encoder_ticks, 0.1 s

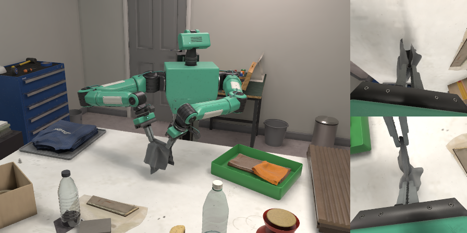R joints 76 65 -70 119 -94 74 6, 556 -263 1010, 29 32 -90, 73 -69 -1, 3. L joints 88 -7 -82 47 -70 89 -78, 636 -179 1011, -32 -34 -88, 73 -68 0, 11. Torso joints 618. Base. Camera 2039 -301 1687, -93 10 -35, 10 100 2
2918,2787,1252,3398,981,2891,2117,3,3052,1966,1118,2584,1252,3064,1160,11,618,0,0,2048

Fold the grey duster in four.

2904,2794,1248,3395,973,2877,2107,0,3043,1956,1114,2570,1247,3056,1152,6,618,0,0,2048
